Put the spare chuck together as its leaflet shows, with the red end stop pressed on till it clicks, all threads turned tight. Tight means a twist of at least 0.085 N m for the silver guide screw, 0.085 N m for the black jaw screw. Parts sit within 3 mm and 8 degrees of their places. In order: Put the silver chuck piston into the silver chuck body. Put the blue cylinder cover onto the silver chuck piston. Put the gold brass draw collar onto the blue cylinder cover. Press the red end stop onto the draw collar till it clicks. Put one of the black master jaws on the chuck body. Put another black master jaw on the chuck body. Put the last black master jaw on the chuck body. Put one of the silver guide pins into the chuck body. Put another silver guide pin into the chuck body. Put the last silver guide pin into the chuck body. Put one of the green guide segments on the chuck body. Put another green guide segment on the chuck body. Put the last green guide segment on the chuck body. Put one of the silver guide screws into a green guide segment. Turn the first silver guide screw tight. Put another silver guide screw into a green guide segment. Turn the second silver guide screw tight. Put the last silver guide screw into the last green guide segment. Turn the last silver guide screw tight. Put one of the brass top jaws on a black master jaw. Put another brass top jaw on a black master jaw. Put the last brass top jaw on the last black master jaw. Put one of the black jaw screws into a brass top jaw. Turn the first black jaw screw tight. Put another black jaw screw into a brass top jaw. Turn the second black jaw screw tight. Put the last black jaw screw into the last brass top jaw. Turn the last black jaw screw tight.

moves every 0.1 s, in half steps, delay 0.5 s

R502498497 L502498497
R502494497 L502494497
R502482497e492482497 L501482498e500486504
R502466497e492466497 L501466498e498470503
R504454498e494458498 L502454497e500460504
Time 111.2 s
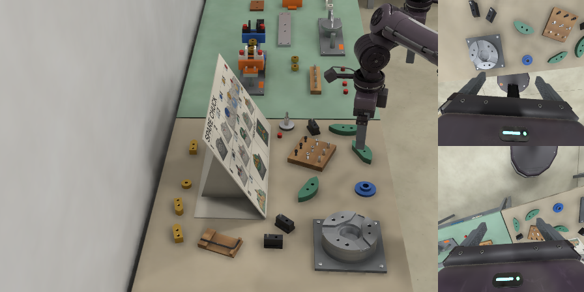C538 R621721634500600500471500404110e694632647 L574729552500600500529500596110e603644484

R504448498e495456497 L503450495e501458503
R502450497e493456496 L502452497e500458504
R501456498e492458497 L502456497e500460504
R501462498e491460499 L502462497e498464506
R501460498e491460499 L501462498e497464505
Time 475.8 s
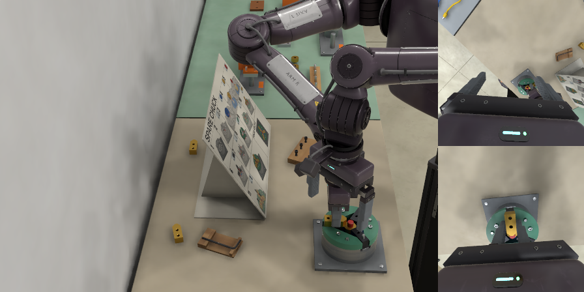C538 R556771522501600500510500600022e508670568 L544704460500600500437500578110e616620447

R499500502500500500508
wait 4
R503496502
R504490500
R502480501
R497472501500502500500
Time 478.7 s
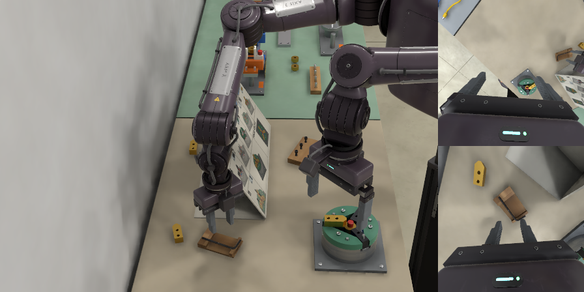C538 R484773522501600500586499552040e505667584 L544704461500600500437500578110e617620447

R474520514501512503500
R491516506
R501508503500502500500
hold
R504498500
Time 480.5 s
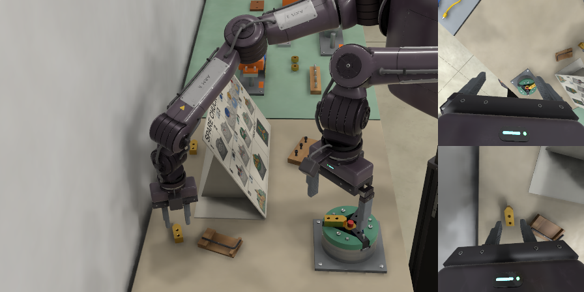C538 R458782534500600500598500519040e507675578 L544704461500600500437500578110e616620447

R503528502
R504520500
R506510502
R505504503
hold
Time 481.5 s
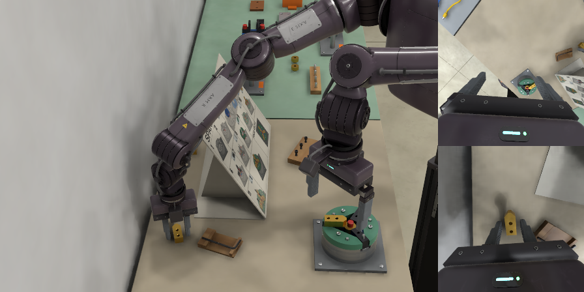C538 R458792534501600500598500520040e511683571 L544704461500600500437500578110e616620447

hold
hold
hold
hold
hold
hold
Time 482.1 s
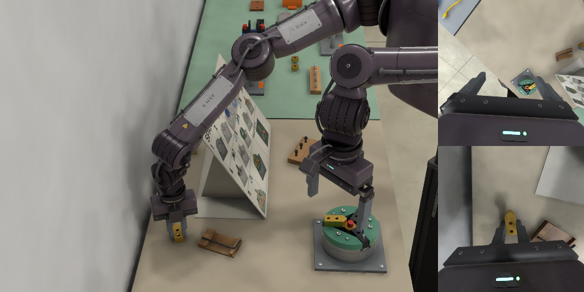C538 R458792534501600500598499520022e511683570 L544704460500600500437500578110e616620447

R508496503
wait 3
R506490502
R506482502
R506470502
R509460501
R521456492
R535456479500498500500
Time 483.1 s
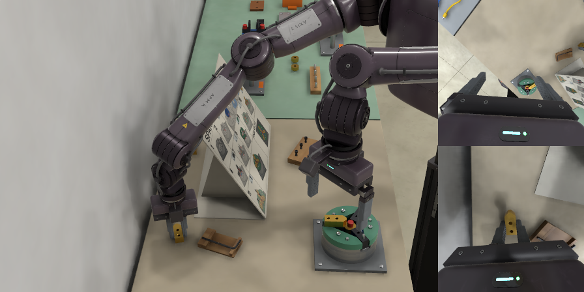C538 R458792534501600500598499520022e511683571 L544704461500600500437500578110e616620447

R551464464500496500500e493476503
R567472450500496500500e495482492
R577478442502496501500e501492484
R582480438500494500500e503496476
R583482437500494500500
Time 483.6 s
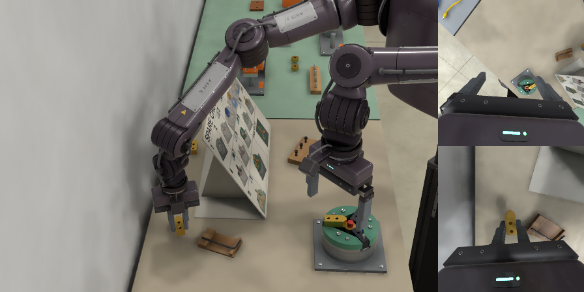C538 R461782531500600500598500521022e507676578 L544704461500600500437500578110e617620447

R582482438500496500500
R582482438500496500500
R583482441501494498500
R584482442500494500500
R584482450500494500500e514498459
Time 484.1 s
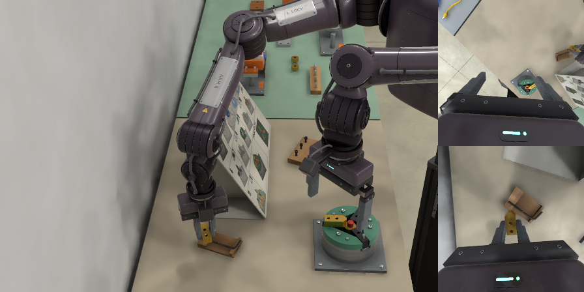C538 R479777517500600500597500525022e507672578 L544704460500600500437500578110e617620447

R588480466498494499500e510498466
R591478484500496500500e507498478
R591478506500496500500e502498494
R596478521500494500500
R596478528500494500500
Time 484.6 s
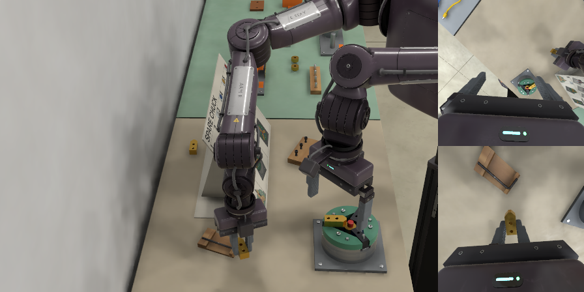C538 R503772498500600500595500530022e510672566 L544704460500600500437500578110e616620447

R597480531501494498500e500484493
R597480531e502474482
R597480531500496500500e505474477
R598484532500494500500e510480469
R598488532501494498500e514474459
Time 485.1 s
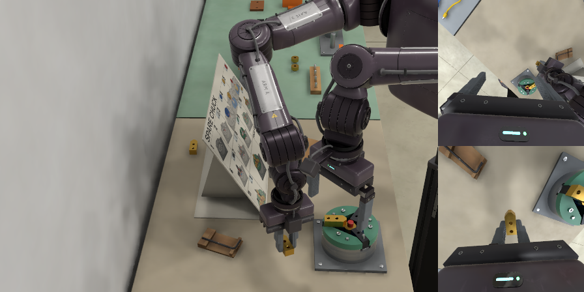C538 R529766499499600500594501535022e510672565 L544704460500600500437500578110e617620447

R590496529501494498500e517486459
R575504524
R555514518500498500500
R536518514500498500500
R519516507
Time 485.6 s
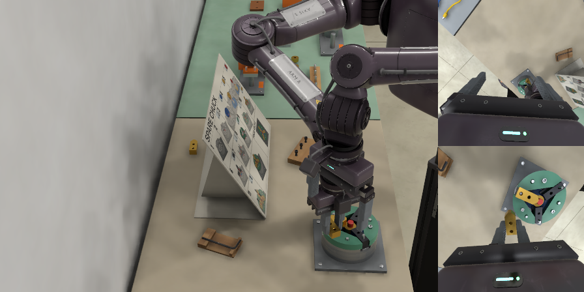C538 R554762506500600499592500539022e511666561 L544704460500600500437500578110e616620447

R505514503
hold
hold
hold
hold
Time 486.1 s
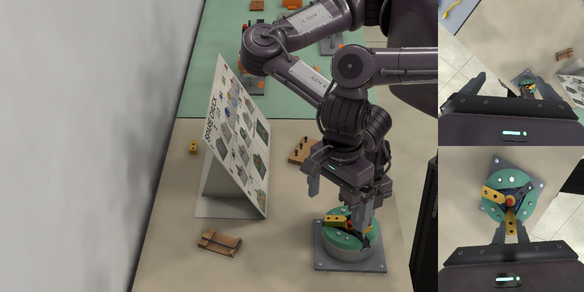C538 R570766511500600500591500542022e515669551 L544704460500600500437500578110e616620447

hold
R499500502
R497500501
hold
hold
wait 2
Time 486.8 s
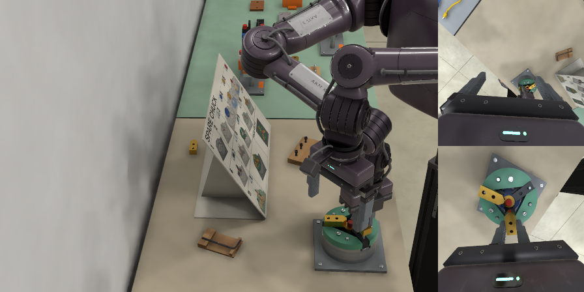C538 R569767511500600500591500542022e515669551 L544704460500600500437500578110e616620447

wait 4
R502500504500498500500
R501502506500496500500
R501506506
R501508506
R501508503
R502508501
R502508501
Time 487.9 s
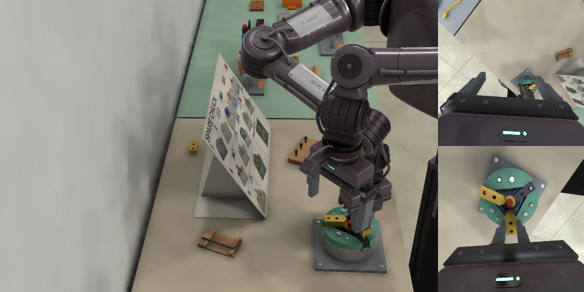C538 R569767511500600500590500543022e515669551 L544704460500600500437500578110e616620447

R501506503
R501506503
R502508501
hold
R502500501
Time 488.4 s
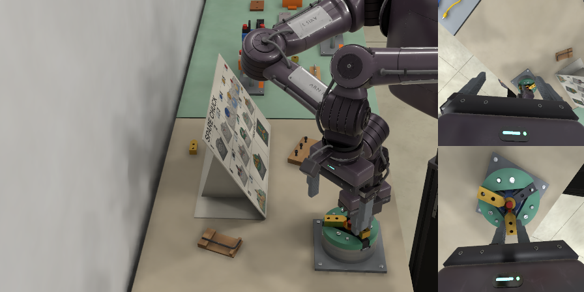C538 R569770511500600500590500543022e516671552 L544704460500600500437500578110e616620447

hold
hold
R501498503499500502510
R501498503499500502508
hold
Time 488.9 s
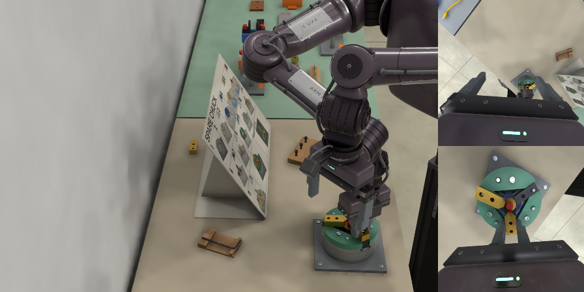C538 R569772511500600500590500543022e516672552 L544704460500600500437500578110e616620447

hold
hold
hold
hold
R502494501
R502484501
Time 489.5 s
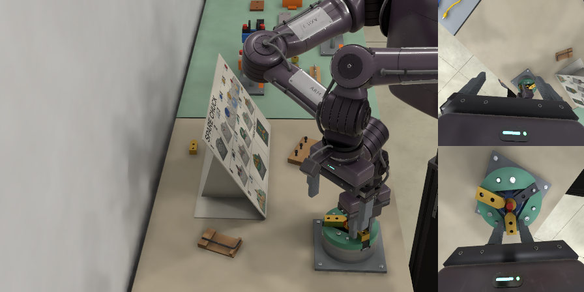C538 R569772512500600500590501543032e516672551 L544704460500600500437500578110e616620447

R500474504
R496468510
R489466524500498500500e483474523
R481468540e475472539
R468476561500498500500e467476562
R459484576500496500500e463480583
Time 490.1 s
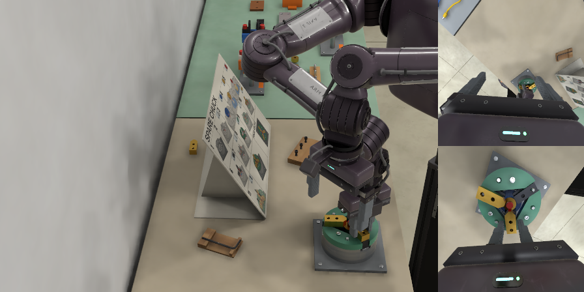C538 R569770512500600500590500543030e515670552 L544704460500600500437500578110e616620447

R455488585500496500500e465480599
R452490590500496500500e472482615
R451490592500496500500e483482627
R452492590502496501500e493484631
R453490589502494501500e507484637
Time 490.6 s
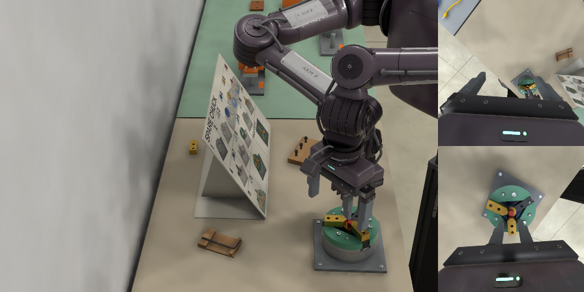C538 R563762522500600499589501545030e508664566 L544704460500600500437500578110e616620447

R452490590e524486648
R452492590500496500500
R454490587500496500500
R453490589502496501500
R452490590502496501500
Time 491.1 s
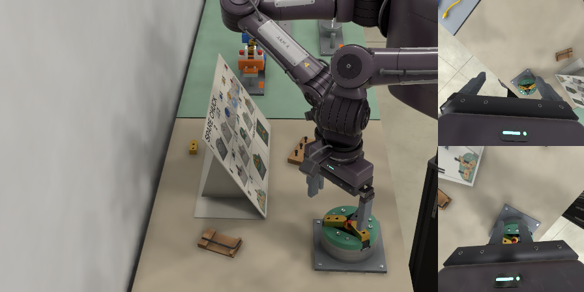C538 R550759547500600499587500549030e506659602 L544704460500600500437500578110e616619447

R452490590502496501500e613518605
R455492590502496501500e606504582
R456492591502494501500e595490559
R457490594502494501500e586482543
R462490592e573474530
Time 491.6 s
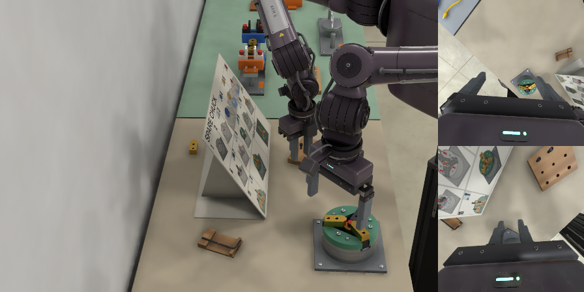C538 R536757573500600499585500552030e530661644 L544704461500600500437500578110e616620447

R469490594500496500500e567470521
R475490598500494500500e569480518
R480490599502496501500
R481488600502496501500
R481488600502494501500e542488505
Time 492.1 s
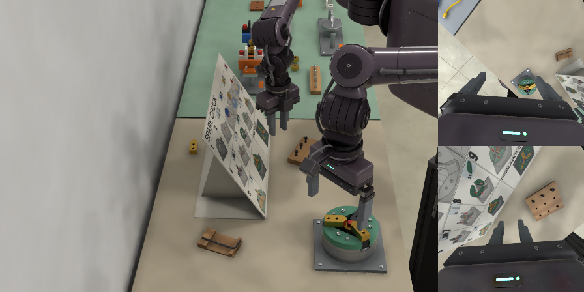C538 R524754598501600499583500556030e558658660 L544704460500600500437500578110e616620447

R483490598e536494504
R483492598500496500500
R481490600500496500500
R481490600501496503500e498468496
R483490598502496501500e490466496
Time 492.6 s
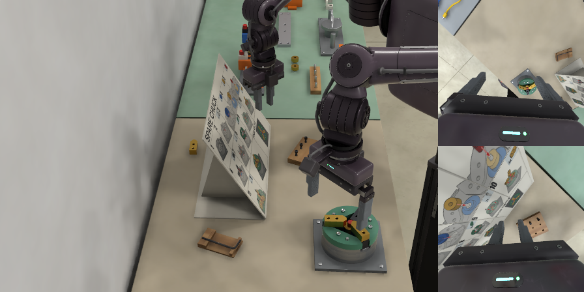C538 R517752626501600500580500560030e575654663 L544704461500600500437500578110e616620447

R483488598502494501500e483482496
R483490598e476492497
R481490600500496500500e469496497
R481490600500496500500e464500496
R485490595502496501500e458502495
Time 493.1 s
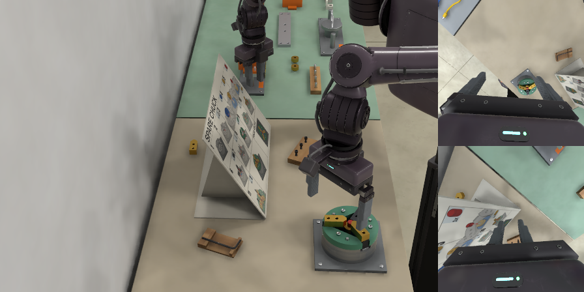C538 R512750654500600500578500563030e578647663 L544704461500600500437500578110e616620447

R487490584502496501500e457502494
R490492567e459504493
R493494545502498501500e468506494
R496494526
R501496510
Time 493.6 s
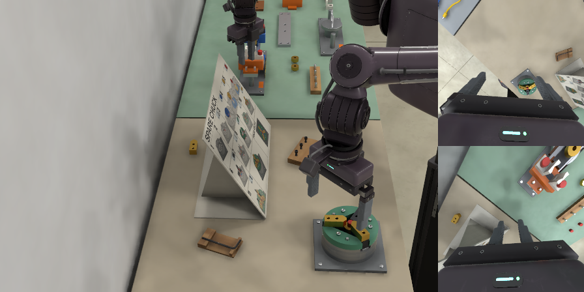C538 R506747682500600499575500566030e570646662 L544704461500600500437500578110e616620447

hold
hold
hold
hold
hold
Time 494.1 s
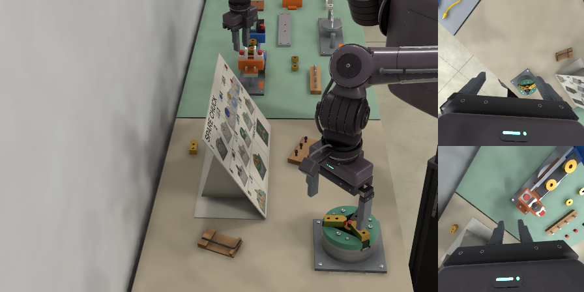C538 R504746696500600500573500568030e563647661 L544704461500600500437500578110e616620447

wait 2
R494504494500502500510
R481510488500506500500
R461518480500512500500
R442526472500516500500
R426532464500520500500
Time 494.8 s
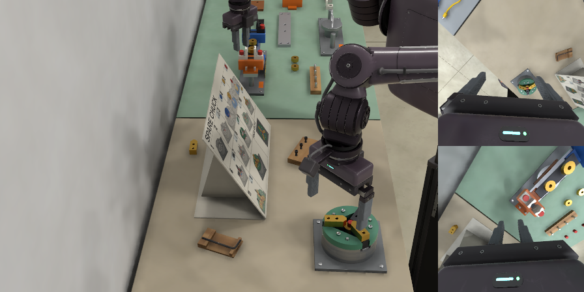C538 R504746696500600500573500568030e563647661 L544704461500600500437500578110e616620447

R417536459500524500500
R419538456500524500500
R427536451502524501500
R442532439502526501500
R456530427499526502500
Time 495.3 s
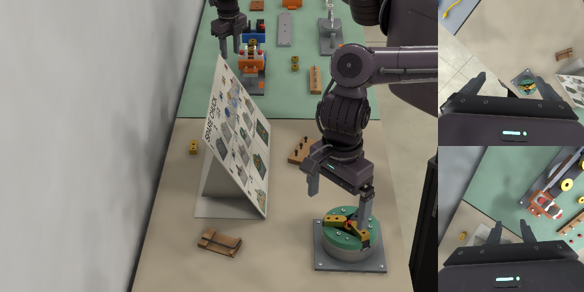C538 R493751691500600500580500560040e555651659 L544704461500600500437500578110e616620447

R474526415499524502500
R488524404502524501500
R494524399502524501500
R495526397500524500500
R495526397500524500500
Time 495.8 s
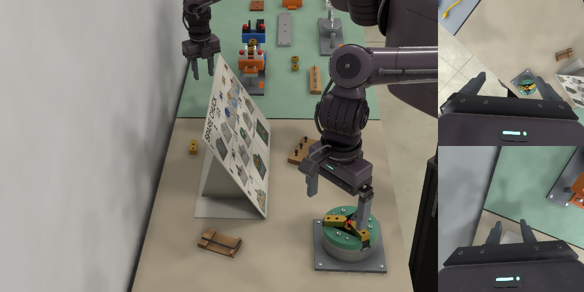C538 R470763675500600499593500536040e533660647 L544704460500600500437500578110e617620447

R494526399500524500500
R495528404500524500500
R497528412500522500500
R498528432499516502500
R500528455499510502500
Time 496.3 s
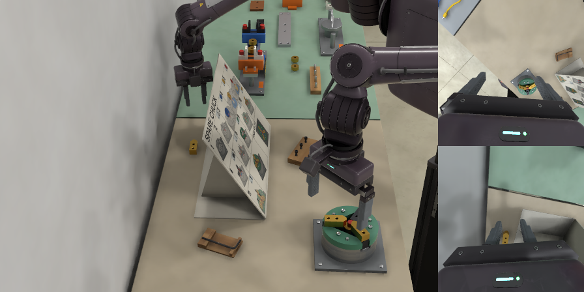C538 R466771647500600500599500514040e530661645 L544704461500600500437500578110e617620447

R502522478498506499500e478508474
R501514491
R501504498
hold
hold
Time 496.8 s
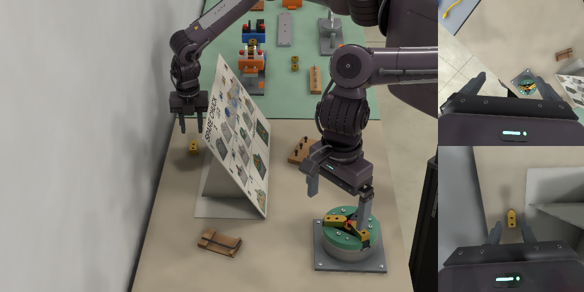C538 R464778627500600500600500497040e525664639 L544704460500600500437500578110e617620447

hold
hold
hold
R503496499
hold
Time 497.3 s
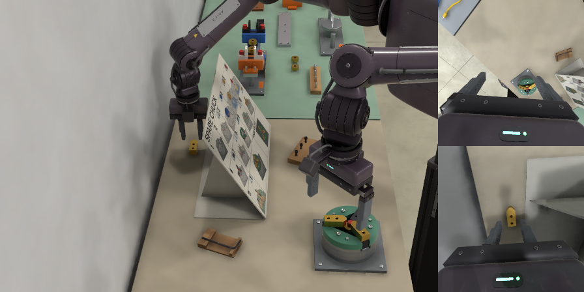C538 R464782625501600500600499495040e523665636 L544704461500600500437500578110e617620447

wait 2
R503502499
R504510498
R506520499
R504526498
R503530499
R504528498
R503520499
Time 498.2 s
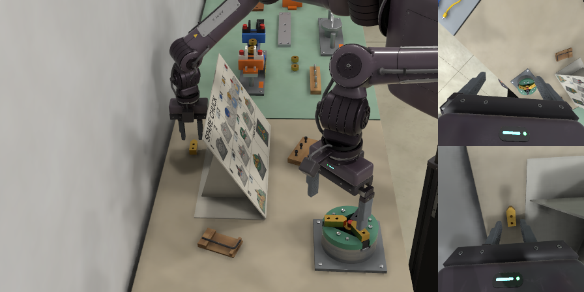C538 R464783625501600500600499495040e522666636 L544704461500600500437500578110e617620447

R504512500
R504504500
R504500500
hold
R503498499502502501460
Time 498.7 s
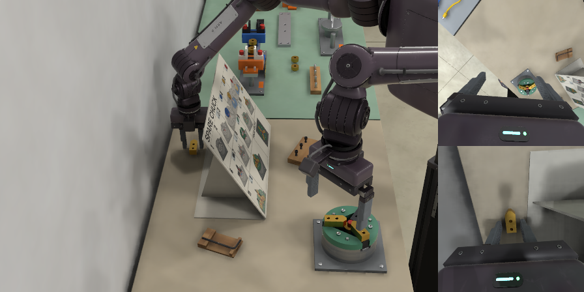C538 R464791625501600500600499495040e520669632 L544704461500600500437500578110e617620447

hold
R503496499
hold
hold
hold
hold
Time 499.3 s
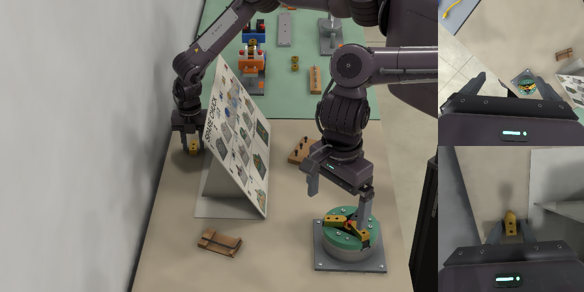C538 R464792625500600500600500494040e519670632 L544704461500600500437500578110e617620447

hold
R503490499
R503482499
R503470502
R504460505500498500500
R504450519500496500500
R507448538500494500500
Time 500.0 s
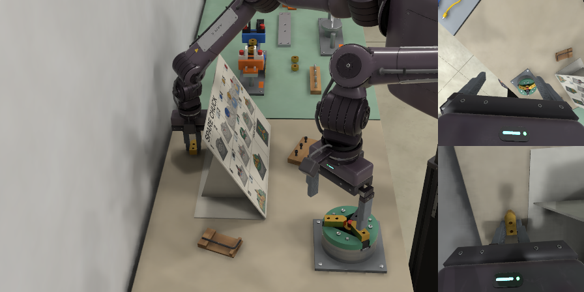C538 R464792625500600500600500494022e520669632 L544704461500600500437500578110e617620447

R508452562498490499500
R509456579498486499500
R508456591500486500500
R508458595500484500500
R509458598500484500500
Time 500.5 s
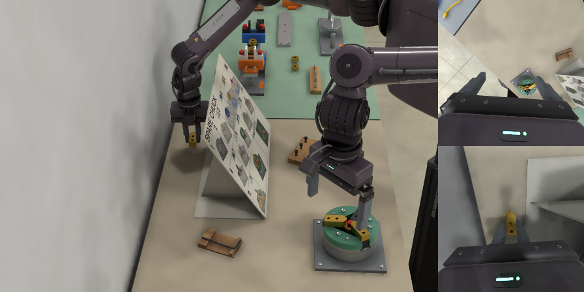C538 R465782628500600501600500496022e524664639 L544704460500600500437500578110e617620447

R510458596502484501500
R510460596502484501500
R514460594500484500500
R522462581500484500500
R536466563502484501500
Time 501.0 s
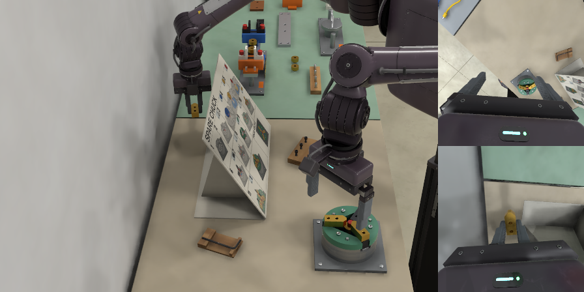C538 R466771649501600500600499509022e530662645 L544704461500600500437500578110e617620447

R559472538502484501500
R580476513500484500500e574480552
R595480492500482500500e594484550
R603484480498482499500
R605484477498482499500
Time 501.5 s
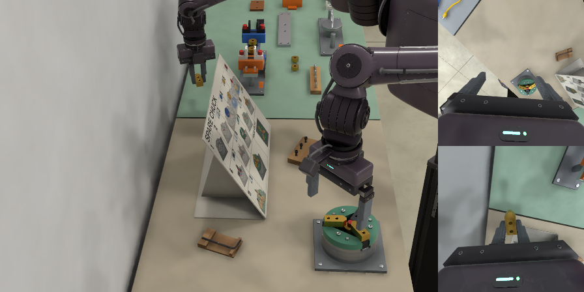C538 R470761675500600500597500524022e533660647 L544704461500600500437500578110e617620447

R603486473500484500500
R596490469500486500500
R589494462498486499500e578486507
R574502447e560494503
R556510431e538500500
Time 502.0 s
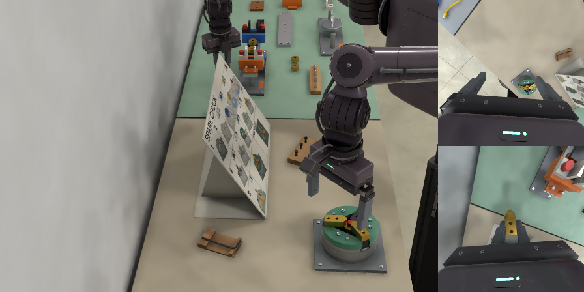C538 R494755677500600500591500542022e563653661 L544704461500600500437500578110e617620447

R538518415e516508501
R525524405500504500500e499516502
R520526401500506500500e489518502
R521526400499506502500e480520502
R523526401499506502500e473520502
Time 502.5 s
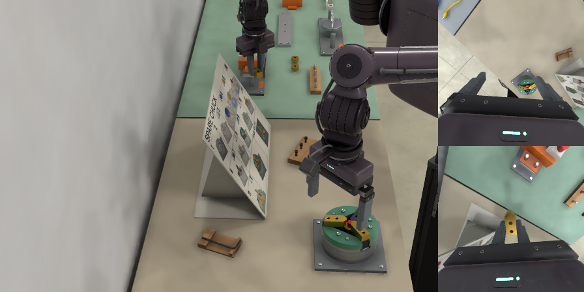C538 R517754665500600500586500551022e583649663 L544704461500600500437500578110e616620447

R521524400500506500500e455522500
R521524400498504499500e444524498
R523524401e439524495
R526518403500492500500e428520490
R531510406500480500500e421512483
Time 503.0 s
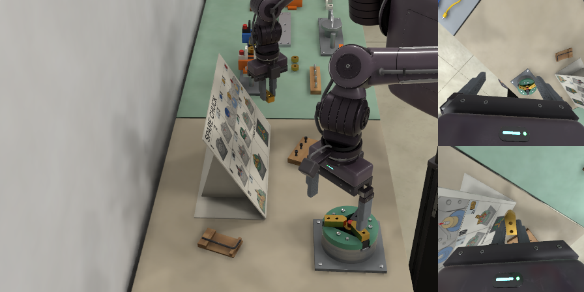C538 R523762638500600500588500548022e580654663 L544704460500600500437500578110e616620447

R538502410500464500500e420510480
R543496414500450500500e411504469
R548492414499442502500e403500459
R551490416498438499500e401506444
R550488418498438499500e395512431
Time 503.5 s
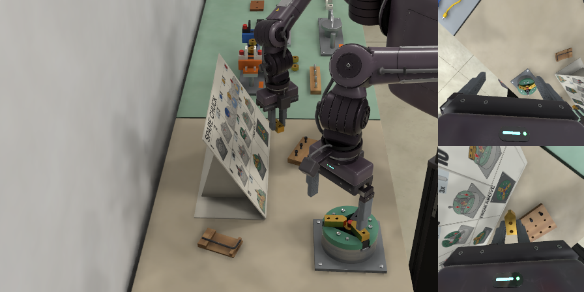C538 R529769610500600500587500550022e562659661 L544704461500600500437500578110e616620447

R550488418500438500500e389522410
R552490415500436500500e392532386
R548488414500436500500
R551488416500438500500
R551488416500436500500
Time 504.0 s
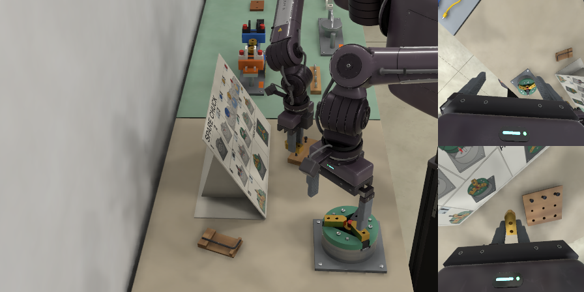C538 R540767586500600500551500586022e535661649 L544704461500600500437500578110e616620447

R551488416500436500500e452512337
R549488415498438499500e474500344
R550488418500436500500e493502351
R550490418500436500500e508492358
R547494423498442499500e520476373
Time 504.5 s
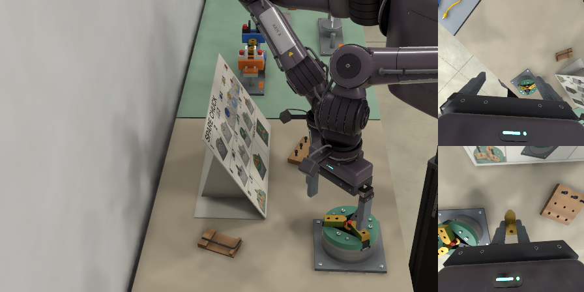C538 R553765562500600500492500600022e509669612 L544704460500600500437500578110e616620447

R539502435500450500500
R530510453500464500500
R521516471498476499500
R510518488498488499500
R502514497
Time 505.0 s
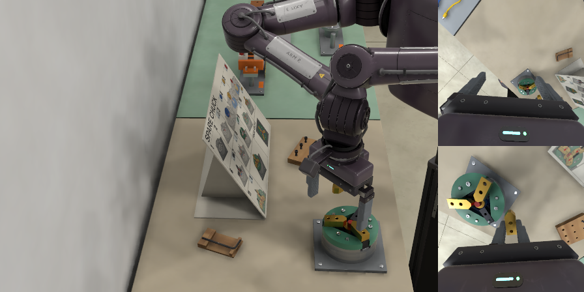C538 R564763541500600501440500580022e506669577 L544704460500600500437500578110e616620447

R500506500
hold
hold
R503498502
hold
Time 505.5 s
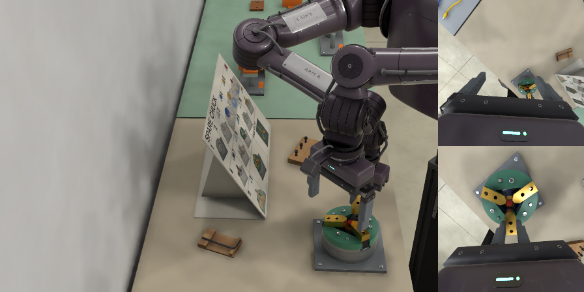C538 R571767529500600501418500558022e511670560 L544704460500600500437500578110e617620447

hold
R501500503
hold
hold
hold
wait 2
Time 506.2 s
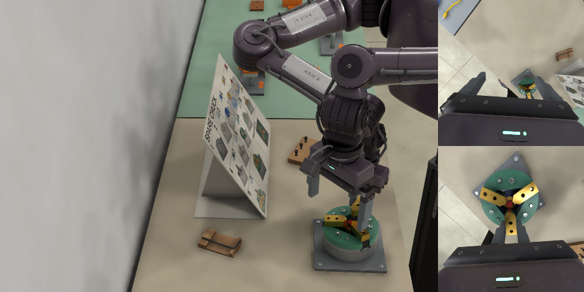C538 R571767529500600500418500558022e511670560 L544704460500600500437500578110e616620447

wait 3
R502498501499498502500
R502500501
R502504501
R502506501
R503508502
R503508502
R502508501
R502508501
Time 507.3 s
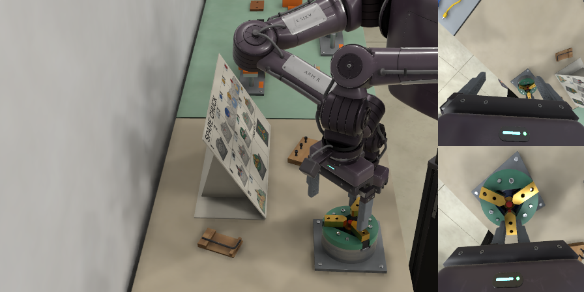C538 R571768529500600500418500557022e511670560 L544704460500600500437500578110e616620447

R502506501
R502506501
R502506501
hold
hold
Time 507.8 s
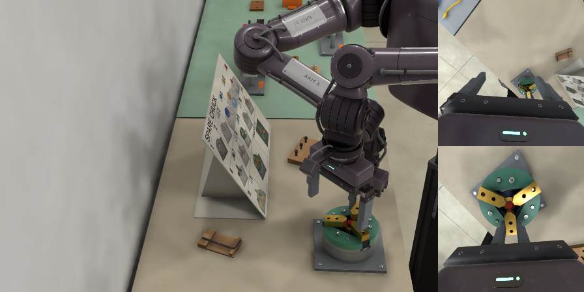C538 R571771529500600500418500557022e512672560 L544704460500600500437500578110e616620447

R502500501500500500510
R502500501500500500508
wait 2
R501498503
R501494503
R502486501
